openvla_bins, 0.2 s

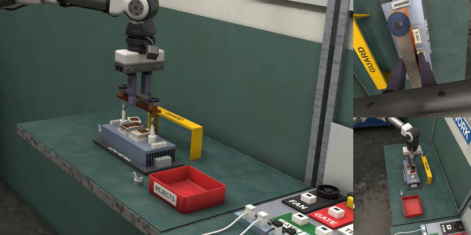R -92 -43 1417, -5 95 30, -81 13 -57, 23. Camera 1310, 5 -95 -30

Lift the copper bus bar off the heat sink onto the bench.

124 115 120 128 128 128 1
